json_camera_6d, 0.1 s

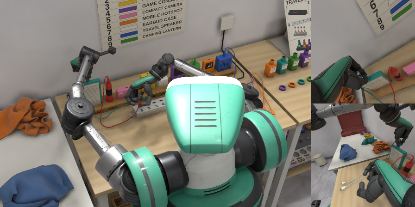R -69 14 1692, -7 100 -4, -99 -7 8, 10, tips 18 29 106, 18 65 108, 6 43 74, -10 40 66, -22 39 60. L -289 -115 1809, -3 71 71, 48 63 -61, 0, tips 15 -37 124, 17 -54 126, 6 -45 63, -10 -43 56, -22 -42 51. Base. Camera 1324, 1 -74 -67
{"right": {"position": [-0.069, 0.014, 1.692], "rotation": [-0.073, -0.049, -0.996, -0.995, -0.069, 0.077], "gripper": 0.010, "thumb": [0.018, 0.029, 0.106], "index": [0.018, 0.065, 0.108], "middle": [0.006, 0.043, 0.074], "ring": [-0.010, 0.040, 0.066], "little": [-0.022, 0.039, 0.060]}, "left": {"position": [-0.289, -0.115, 1.809], "rotation": [0.878, -0.317, 0.359, 0.478, 0.634, -0.608], "gripper": 0.000, "thumb": [0.015, -0.037, 0.124], "index": [0.017, -0.054, 0.126], "middle": [0.006, -0.045, 0.063], "ring": [-0.010, -0.043, 0.056], "little": [-0.022, -0.042, 0.051]}, "base": [0.000, 0.000, 0.000]}

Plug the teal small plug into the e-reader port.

{"right": {"position": [-0.070, 0.014, 1.693], "rotation": [-0.074, -0.049, -0.996, -0.995, -0.069, 0.077], "gripper": 0.011, "thumb": [0.018, 0.028, 0.106], "index": [0.018, 0.065, 0.108], "middle": [0.006, 0.043, 0.073], "ring": [-0.010, 0.040, 0.065], "little": [-0.021, 0.039, 0.060]}, "left": {"position": [-0.289, -0.111, 1.811], "rotation": [0.874, -0.339, 0.349, 0.486, 0.633, -0.603], "gripper": 0.000, "thumb": [0.019, -0.060, 0.115], "index": [0.021, -0.029, 0.115], "middle": [0.006, -0.045, 0.064], "ring": [-0.010, -0.043, 0.057], "little": [-0.021, -0.042, 0.052]}, "base": [0.000, 0.000, 0.000]}
